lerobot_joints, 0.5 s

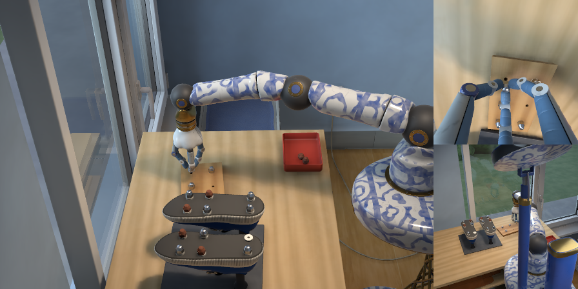R joints 25 79 45 30 -45 79 -167, 696 -164 49, 0 0 -100, -96 29 0, 12, tips 0 -14 146, 13 7 146, -12 7 146. Torso joints 589. Base. Camera 473 1354 1278, 7 -80 -60, -100 -5 -6
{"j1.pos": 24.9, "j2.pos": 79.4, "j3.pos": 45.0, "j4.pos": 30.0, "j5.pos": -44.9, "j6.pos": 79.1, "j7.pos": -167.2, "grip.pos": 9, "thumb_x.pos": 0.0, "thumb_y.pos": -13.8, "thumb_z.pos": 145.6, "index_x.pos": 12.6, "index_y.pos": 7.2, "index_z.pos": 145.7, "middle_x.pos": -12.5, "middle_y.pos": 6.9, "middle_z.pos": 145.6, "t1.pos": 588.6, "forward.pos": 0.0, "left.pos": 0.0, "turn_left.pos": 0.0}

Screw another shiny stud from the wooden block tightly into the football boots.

{"j1.pos": 30.0, "j2.pos": 63.5, "j3.pos": 50.8, "j4.pos": 57.9, "j5.pos": -45.1, "j6.pos": 75.9, "j7.pos": -160.0, "grip.pos": 0, "thumb_x.pos": 0.0, "thumb_y.pos": -2.7, "thumb_z.pos": 140.2, "index_x.pos": -1.8, "index_y.pos": -1.5, "index_z.pos": 137.2, "middle_x.pos": 1.4, "middle_y.pos": -1.0, "middle_z.pos": 137.6, "t1.pos": 588.3, "forward.pos": 0.1, "left.pos": -0.1, "turn_left.pos": 0.0}
